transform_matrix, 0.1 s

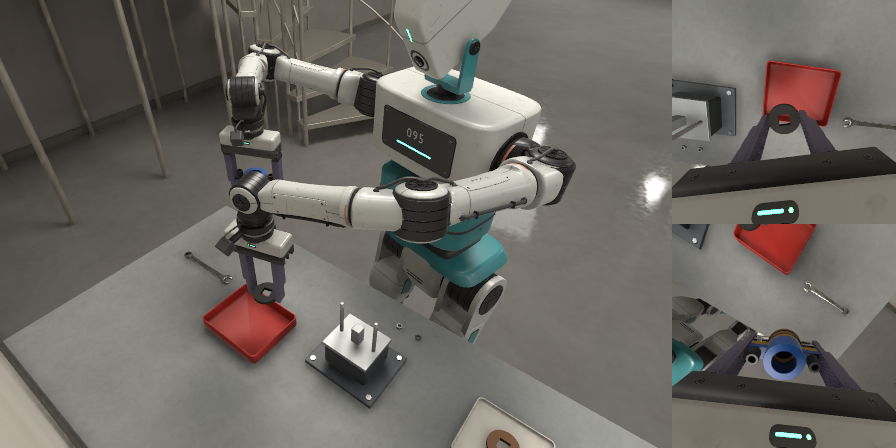R 401 -261 1050, 0 0 -100, 61 -79 0, 100. L 516 -44 964, -1 0 -100, 50 -87 0, 56. Base. Camera 791 551 1671, -48 -61 -63, -79 61 1
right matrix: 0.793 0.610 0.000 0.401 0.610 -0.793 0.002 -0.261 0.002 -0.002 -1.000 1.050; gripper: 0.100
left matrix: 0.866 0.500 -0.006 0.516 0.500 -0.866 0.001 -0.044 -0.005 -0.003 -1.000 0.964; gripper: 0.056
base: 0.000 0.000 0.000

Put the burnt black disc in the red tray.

right matrix: 0.793 0.610 0.001 0.401 0.610 -0.793 0.002 -0.261 0.002 -0.001 -1.000 1.052; gripper: 0.090
left matrix: 0.956 0.293 0.001 0.527 0.293 -0.956 -0.004 -0.052 0.000 0.004 -1.000 0.930; gripper: 0.046
